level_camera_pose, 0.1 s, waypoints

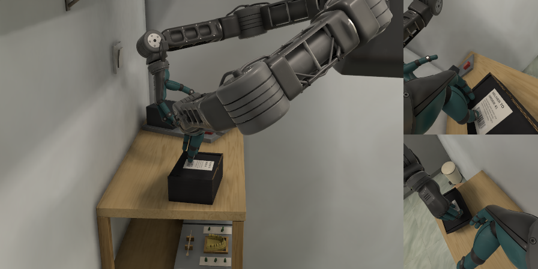R -50 420 1336, 81 59 -3, -53 71 -46, 83, tips 14 -2 125, 21 96 126, 4 96 125, -13 96 122. L -31 516 1216, -19 96 20, -18 17 -97, 25, tips 15 -27 125, 21 -67 125, 4 -67 125, -12 -68 121. Base. Camera 1473, 0 35 94, 100 1 0
R487605584581559497447571454083t500500500i500500500m500500500r500500500 L492629554481596520482517403025t500500500i500500500m500500500r500500500 B500500500

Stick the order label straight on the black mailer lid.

R487605584581558496447571453082 L492631554481596520482517403026t500501500
